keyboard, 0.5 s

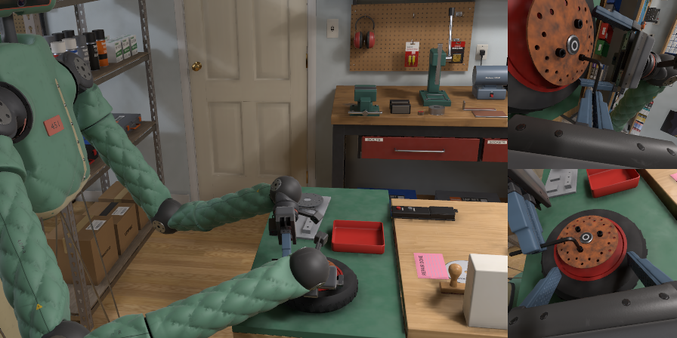R 118 745 1125, 13 65 75, 98 0 -18, 110. L 55 705 1175, -4 48 -88, -8 -88 -47, 4. Base. Camera 809, -1 37 93, 100 4 0

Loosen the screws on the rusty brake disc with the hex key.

L> s5 q7 x4
